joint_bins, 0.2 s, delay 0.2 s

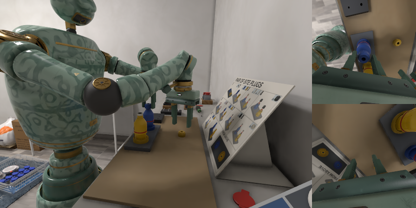R joints 77 10 -57 77 113 -141 -137, 561 -65 111, 0 0 -100, -91 42 0, 47. L joints 79 22 -67 117 135 -146 -147, 404 63 140, 0 0 -100, 91 -40 0, 43. Torso joints 271. Camera 572 -614 303, -19 96 -22, 98 19 -1

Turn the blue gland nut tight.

128 128 128 128 128 128 128 109 144 132 111 128 117 158 196 99 128
